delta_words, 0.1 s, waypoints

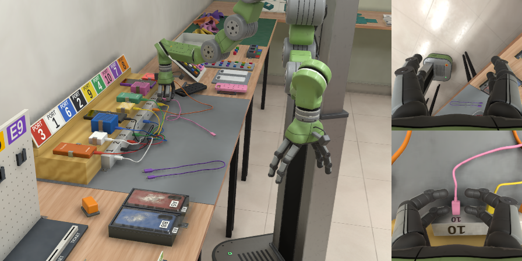R -112 872 2297, 6 100 -2, -21 -1 -98, 27, tips 18 -21 131, 18 21 131, -18 22 131, -18 -22 131. L 289 638 1191, 0 100 0, -93 0 -38, 126, tips 18 74 147, 18 -74 147, -18 -74 147, -18 74 147. Base. Camera 893, 1 41 91, 100 -3 0

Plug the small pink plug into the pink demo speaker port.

R right 17 up 31 near 2 tipaway 0 close 1t500500500i500500500m500499499r500500500 L right 1 tipaway 0 B500500500
